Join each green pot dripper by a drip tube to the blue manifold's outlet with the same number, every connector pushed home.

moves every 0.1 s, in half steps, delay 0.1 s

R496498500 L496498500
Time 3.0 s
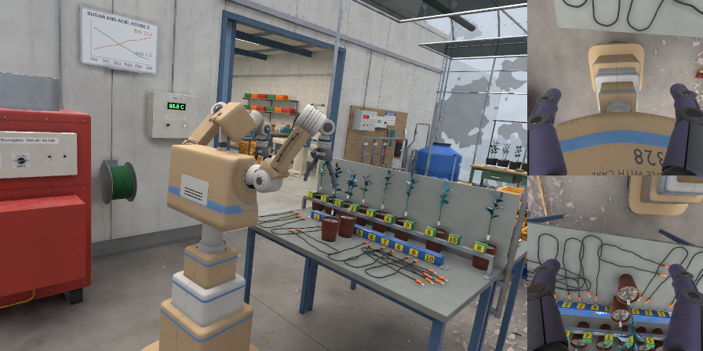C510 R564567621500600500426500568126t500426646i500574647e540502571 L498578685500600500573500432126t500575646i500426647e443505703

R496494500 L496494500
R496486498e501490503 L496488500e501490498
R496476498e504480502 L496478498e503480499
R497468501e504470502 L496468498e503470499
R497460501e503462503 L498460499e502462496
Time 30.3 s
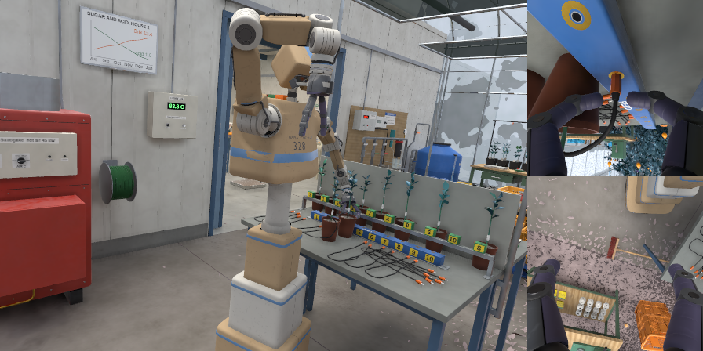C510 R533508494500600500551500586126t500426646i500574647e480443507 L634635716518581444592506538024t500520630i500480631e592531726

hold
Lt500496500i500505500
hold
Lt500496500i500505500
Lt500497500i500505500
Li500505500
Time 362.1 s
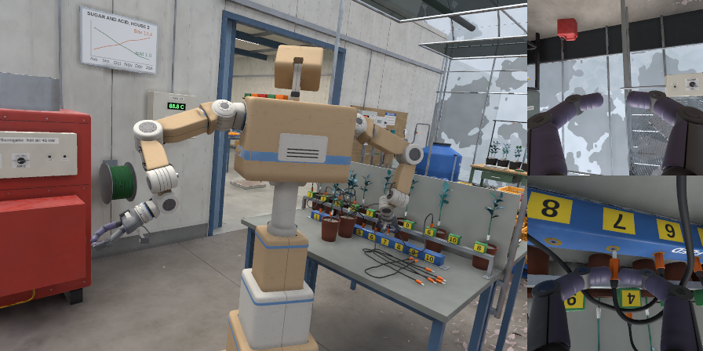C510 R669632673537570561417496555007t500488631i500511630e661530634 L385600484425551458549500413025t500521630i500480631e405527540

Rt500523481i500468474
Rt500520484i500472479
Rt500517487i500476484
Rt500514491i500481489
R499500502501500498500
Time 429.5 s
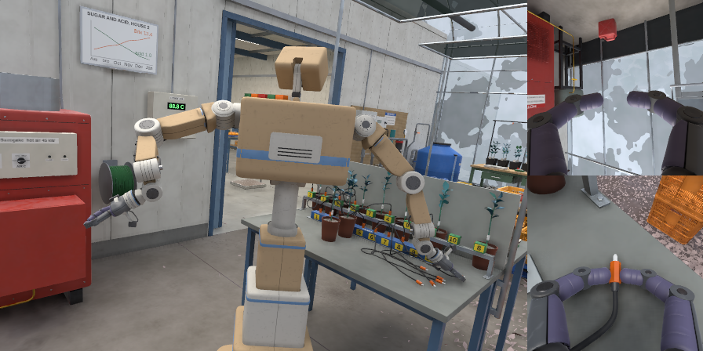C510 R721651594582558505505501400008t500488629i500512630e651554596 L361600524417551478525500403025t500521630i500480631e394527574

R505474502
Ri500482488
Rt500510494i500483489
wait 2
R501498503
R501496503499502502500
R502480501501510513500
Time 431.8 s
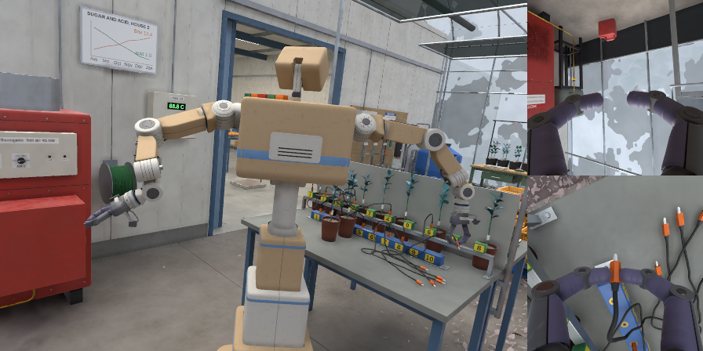C510 R718619607502600492403500474007t500488629i500512630e671511612 L361600524416550478525500403025t500521630i500480631e394527574

R521482536518568499500t500509495
R526484536519568497500t500510494i500481487
R533486534520566496500t500509494i500483488
R539486531521566492500
R543486526521564487500
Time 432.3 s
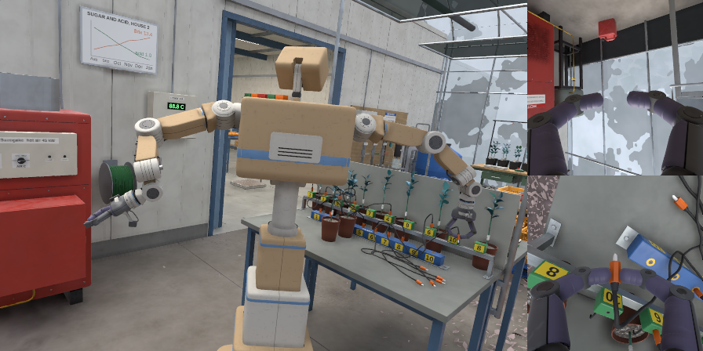C510 R725615617503600509407500537007t500488629i500512631e670514610 L361600524416550478525500403025t500521630i500480631e394527574

R550486520523564484500
R555486514523562478500
R561488505523562473500
R561490497521558468500t500512493i500479485
R561494492519554462500t500511494i500481487
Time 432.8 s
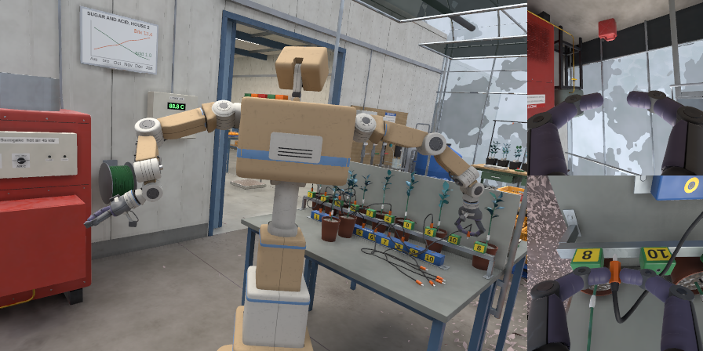C510 R740612621529593521444499583007t500488629i500512630e670515608 L361600524416550478525500403025t500521630i500480631e394527574

R549498489514544465500t500513492i500478484
R536502488509534471500t500515490i500475480
R518500493504518482500t500517488i500472477
Rt500514491i500476482
Rt500511494i500481487
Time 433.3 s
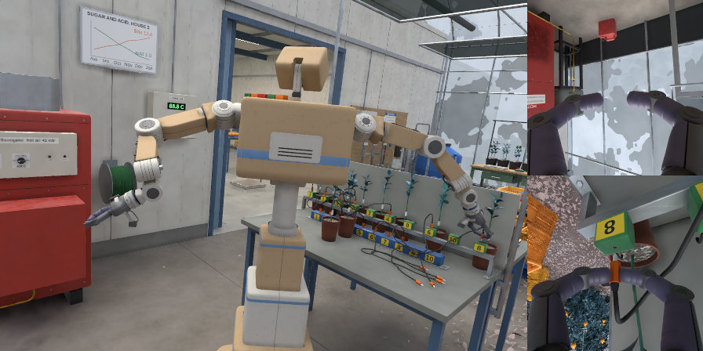C510 R752612619559579515476499597007t500488629i500512630e670517608 L361600524416550478525500403025t500521630i500480631e394527574

R497496501500500500500t500509495i500483488
hold
hold
R499504502
R499510502
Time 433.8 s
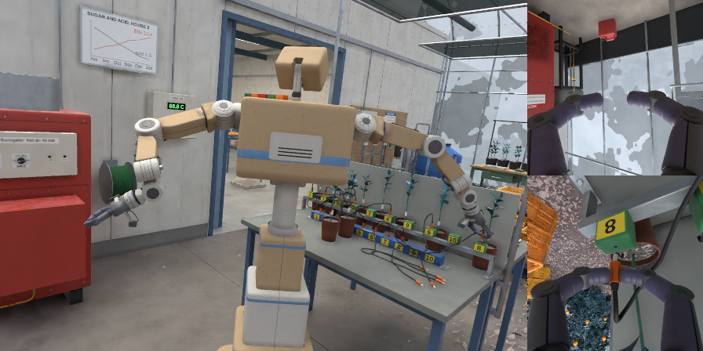C510 R752612619560579515477499597007t500488629i500512630e670517608 L361600524416550478525500403025t500521630i500480631e394527574

R499510502
R500504500
R497504501
R499504502
R499504502
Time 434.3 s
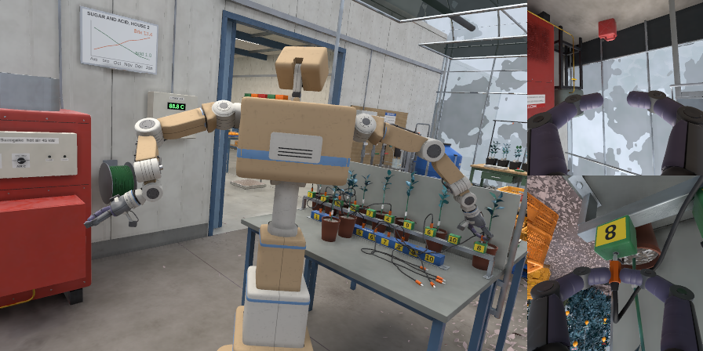C510 R752614618560579515477499597007t500488629i500512630e669520607 L361600524416550478525500403025t500521630i500480631e394527574

R497504501
Rt500512493i500479485
Rt500514491i500476482
Rt500516489i500474479
Rt500518488i500471476
R499504502t500521484i500468470
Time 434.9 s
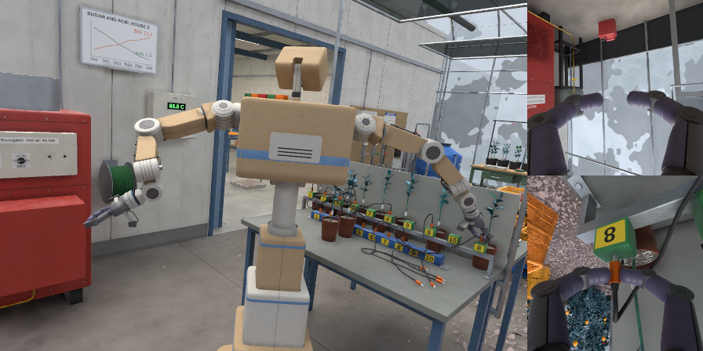C510 R753615619560579515477499597007t500488629i500512630e669522606 L361600524417551478525500403025t500521630i500480631e394527574

R500514500
R498524499
R498532499t500521485i500468471
R499540497
R499540497t500521483i500468473
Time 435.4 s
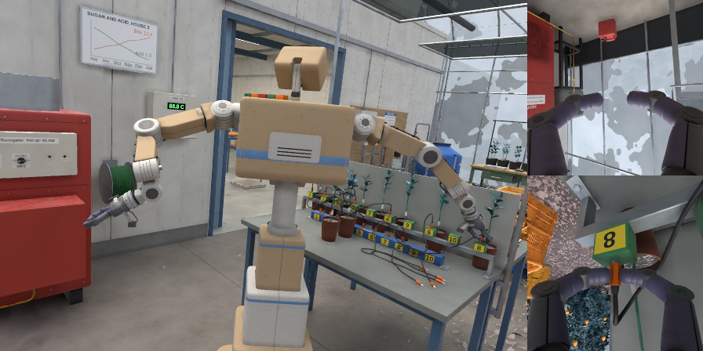C510 R753618619560578515477499597008t500488629i500512630e668527605 L361601524417551478525500403025t500521630i500480631e394527574

R499538497
R498540499
R496536498t500520486i500467475
hold
hold
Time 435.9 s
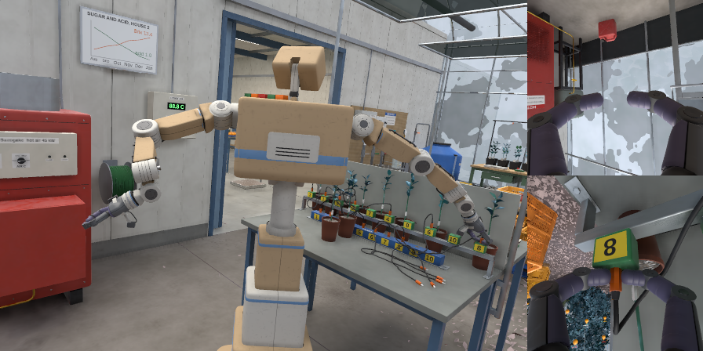C510 R753620618561578516476499597008t500488627i500513628e664535606 L360601524417551478525500403025t500521630i500480631e395528573

R498512499t500516491i500473484
R499494502t500506497i500489496
R494484499t500499499i500500499
R482474496t500497499i500503500
R468464494t500494500i500505499
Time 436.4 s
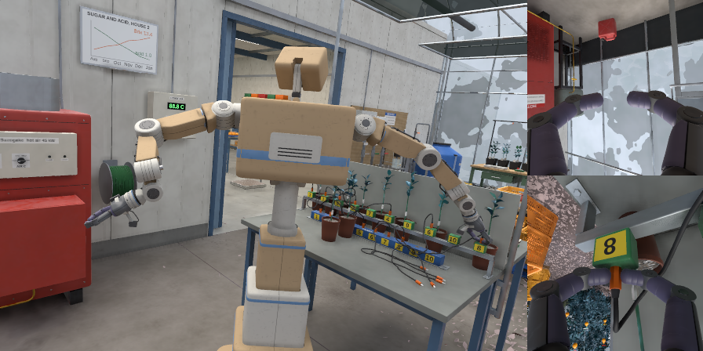C510 R753619618559579515477499597008t500488628i500513630e668526605 L362600524416550478525500403025t500521630i500480631e395528574

R453460492499498502500t500493501i500506500
R448454490495492520500t500495502i500505501
R448450488489484539500t500497502
R458466490483476554500i500501501
R461488489477468560500t500499501
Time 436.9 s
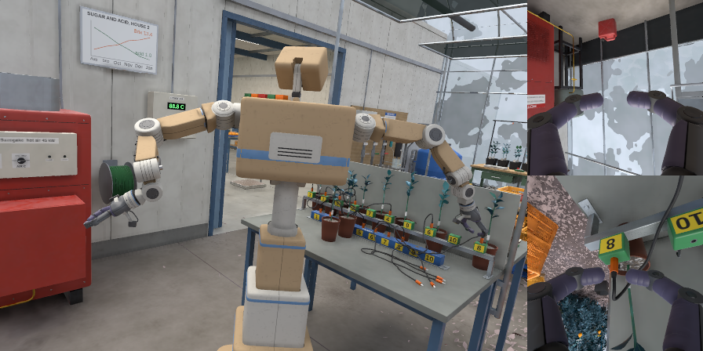C510 R741608616548587515471499596022t500480629i500519629e671507615 L361600524416550478525500403025t500521630i500480631e394527574

R443500476472462558500
R420506464469458554500
R406520456471454544500
R401534451473450536500
R401542447472448529500
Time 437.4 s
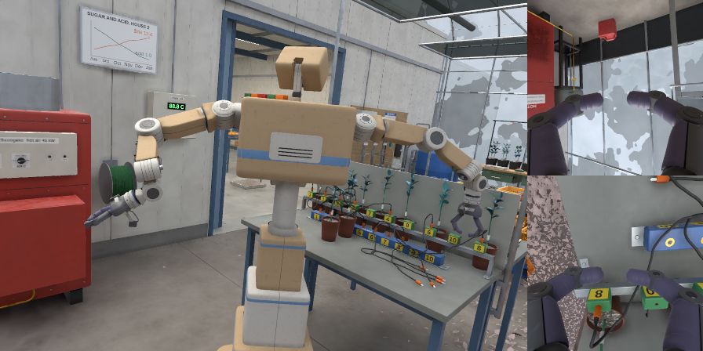C510 R723610607498600498439500579024t500479630i500520630e671511611 L361600524416550478525500403025t500521630i500480631e394527574

R399544446471446526500
R413534454469452521500e499518497
R424522464468458518500e495538482
R423514466465460519500e492546488
R417512465457454518500e491558496
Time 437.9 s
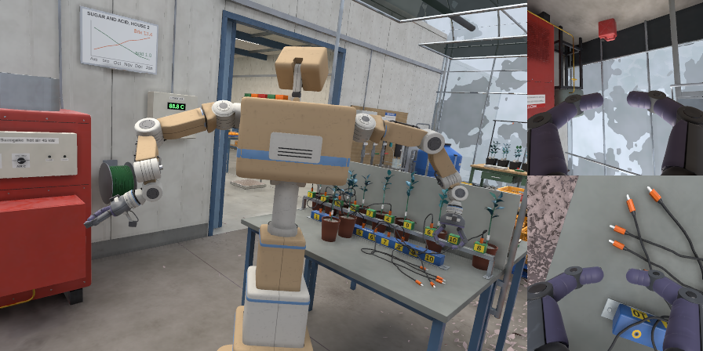C510 R700621594485593468411501546024t500479630i500520630e670514612 L361600524417551478525500403025t500521630i500480631e394528574

R418512468451450515500
R431508473453454512500
R454504486466466507500
R476500496480482504500
hold
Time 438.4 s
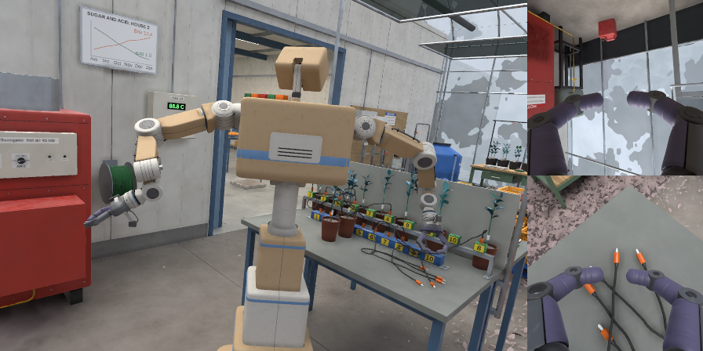C510 R682624585495573432400500508024t500479630i500520630e667529612 L361600524417551478525500403025t500521630i500480631e394528574

R498498499
hold
R497500501 L500500500
R497510501e500508504 L499510502e504502486
R499526502e502522505 L499528502e507510475
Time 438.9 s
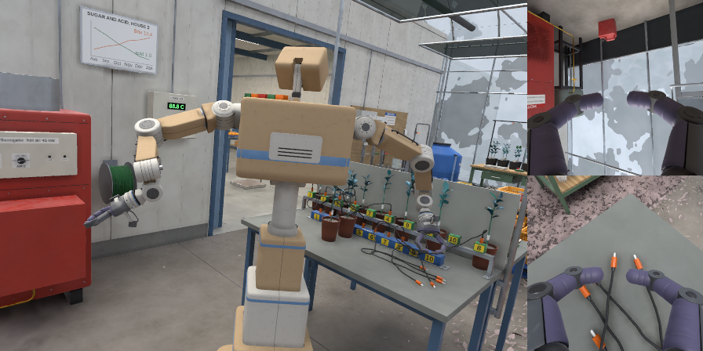C510 R681624584496571430400500505024t500479630i500520630e666531613 L361601524417551478525500403025t500521630i500480631e394528574

R499538502e500538504 L498538499e509520471
R500542500e499542502 L498540499e509524471
R500534500e502534501 L499534502e509520475
R499518502e504518502 L499520502e505512485
hold
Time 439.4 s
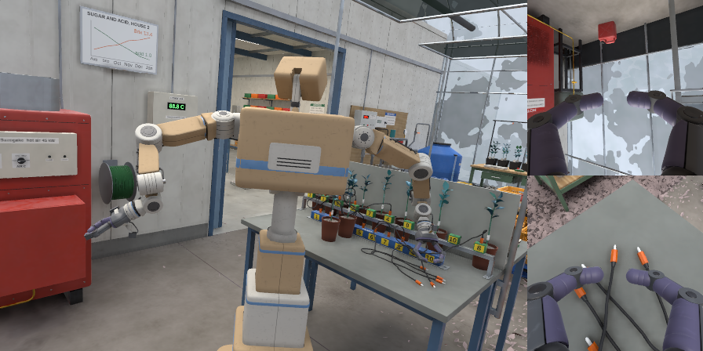C510 R681634584496571430400499505024t500479630i500520630e666540614 L361611524417550478526500403025t500521630i500480631e396532567

hold
hold
hold
R501500498498500499500
R501512487494502499500
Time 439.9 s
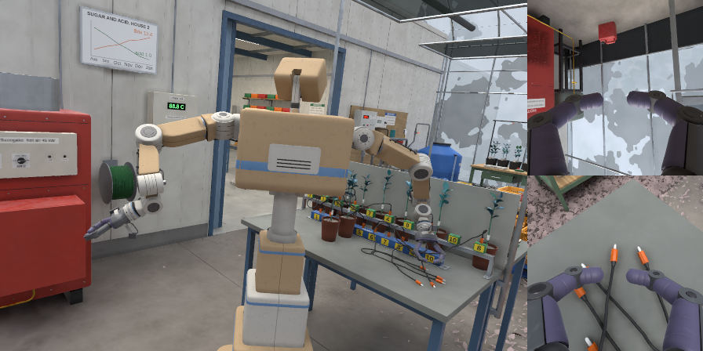C510 R681635584496571429400500505024t500479630i500520630e666540614 L361611524417551478525500403025t500521630i500480631e397533566

R500524476489504500500
R500530471487504501500
R498532471484504502500
R493534471487504501500e436582550
R494526475490502498500e442564537
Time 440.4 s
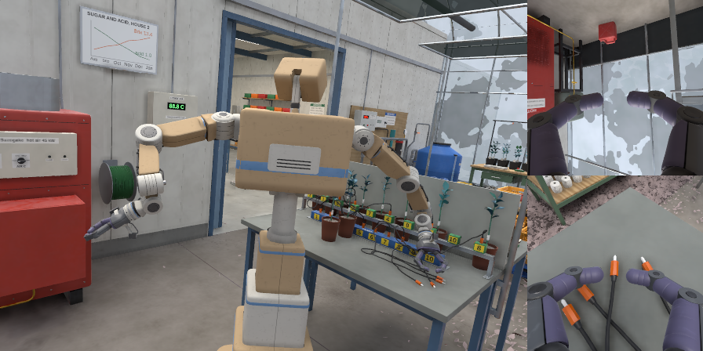C510 R681642577492562422401499510024t500479630i500520630e658555620 L361611524417551478525500403025t500521630i500480631e397533566

R505516489e449552525
R514516504496496498500
R512516503
R503514488494500499500e491510496
R500520485
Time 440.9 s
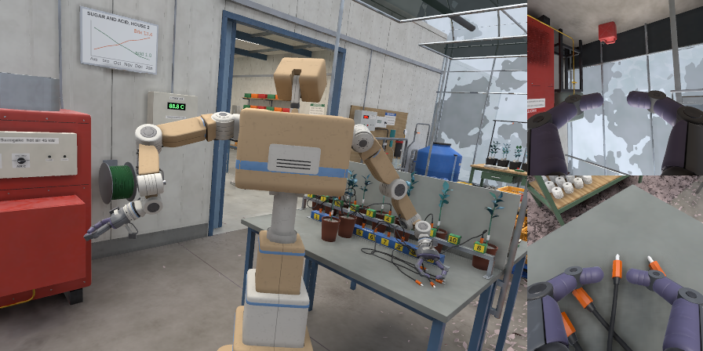C510 R682647575493559420400501509024t500479630i500520630e647567626 L361611524417551478525500403025t500521630i500480631e397533566

R499524488
R500522496499500497500
R500514500
R500506500500500500500
hold
